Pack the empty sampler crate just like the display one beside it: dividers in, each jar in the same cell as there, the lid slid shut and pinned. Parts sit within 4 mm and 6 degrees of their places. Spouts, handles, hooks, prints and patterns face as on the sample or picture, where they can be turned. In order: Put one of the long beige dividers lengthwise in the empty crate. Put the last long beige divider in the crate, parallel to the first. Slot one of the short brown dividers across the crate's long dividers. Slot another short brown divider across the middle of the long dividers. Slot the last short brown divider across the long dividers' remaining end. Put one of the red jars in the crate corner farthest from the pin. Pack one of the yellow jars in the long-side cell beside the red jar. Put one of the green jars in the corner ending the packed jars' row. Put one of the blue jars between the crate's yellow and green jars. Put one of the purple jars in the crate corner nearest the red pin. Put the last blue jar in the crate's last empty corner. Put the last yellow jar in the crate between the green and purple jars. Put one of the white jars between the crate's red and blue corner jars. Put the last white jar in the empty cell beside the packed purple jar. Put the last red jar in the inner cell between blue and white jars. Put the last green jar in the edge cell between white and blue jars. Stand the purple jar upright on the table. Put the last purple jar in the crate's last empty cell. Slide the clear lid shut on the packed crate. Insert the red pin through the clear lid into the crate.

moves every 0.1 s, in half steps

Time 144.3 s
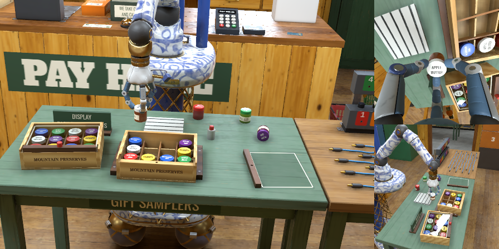C525 R466658603500600502435501424037t500473646i523513646m477513646e479543664

R538500463501420496500
R538498463501420496500
R538498463499420496500
R538498463499420496500
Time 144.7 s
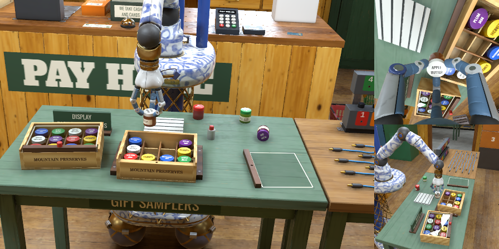C525 R473657596501600503480503402037t500473646i523513646m477513646e477547660

R538500463499420496500
R538500463499420496500
R538500463499420496500
R539500464501420496500
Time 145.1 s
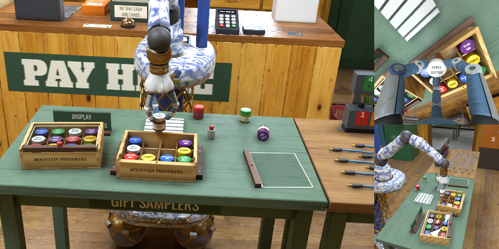C525 R481657588501600504539503408037t500473646i523513646m477513646e476552655

R537498465501424496500
R532498469499432496500
R528500474499444496500
R520500483499462498500
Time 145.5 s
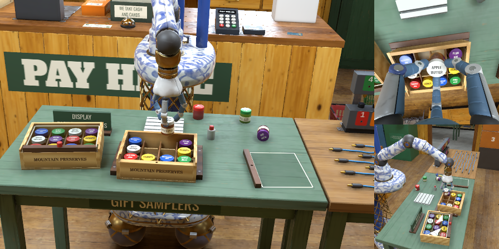C525 R489657582501600505578502438037t500474646i523513646m477513646e476559651

R512500490499478498500
R505498496
R500498500500498500500
hold
hold
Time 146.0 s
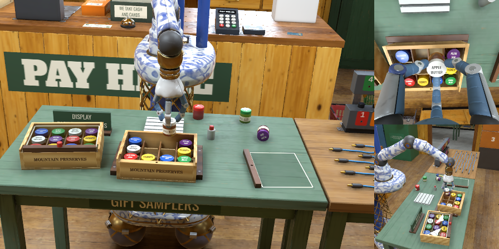C525 R490658581501600505584502446037t500474646i523513646m477513646e476560650

hold
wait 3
R499502498i487495495m512494495
R497512499501500502500
R497526499
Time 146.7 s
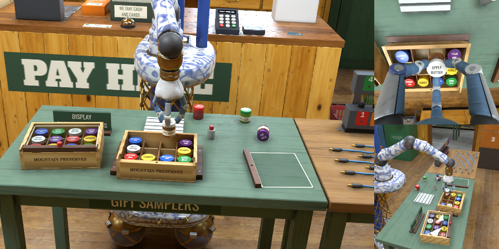C525 R490659580500600505584502446037t500474646i523513646m476513646e477561649

R500542500501502502500
R500552500
R501556502
R501550502
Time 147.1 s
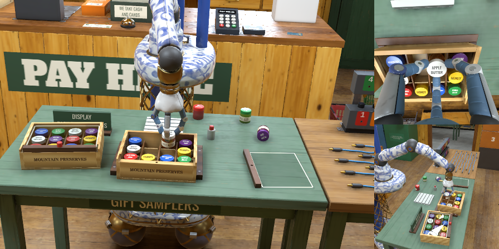C525 R490670580500600506584503445037t500474646i523514646m476513646e477566646

R500538500
R500526500
R500516500
R500510500t500506498i491496497m509496497
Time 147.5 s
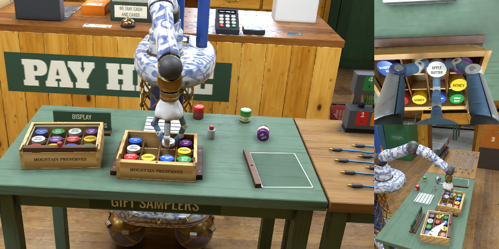C525 R490676580500600505584503445037t500474646i523514646m476513646e477570645

R500506500t500502499i497498499m503498499
Rt500499500i501500500m499500500
Rt500499500i501501500m499500500
Rt500498500i501501500m499501500
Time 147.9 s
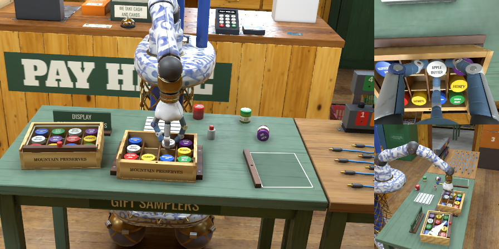C525 R490676580500600505584503445041t500472646i525514646m475514647e477571645

Rt500498500i502501500m498501500
Rt500498500
hold
hold
R498494501
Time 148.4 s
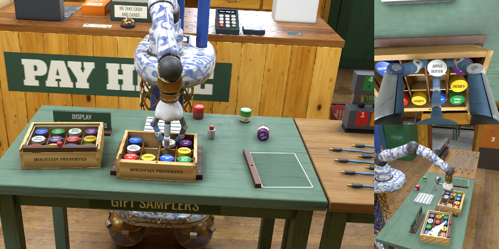C525 R490676580500600505584503445045t500470646i527515647m473515647e477570645

R498486501
R501470502500498500500t500497500i502501500m498502500
R501454504i503502500
R505456515500492500500t500497500
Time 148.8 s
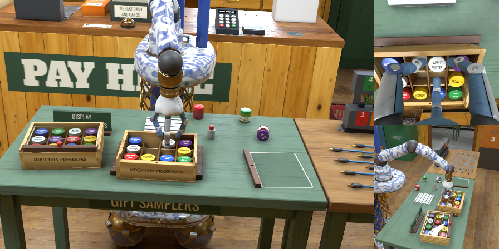C525 R490671581500600505584503446049t500468646i528516647m472516647e477567646

R510474532500482500500m499501500
R521490558501466497500
R527496586501452497500
R532498607499442498500
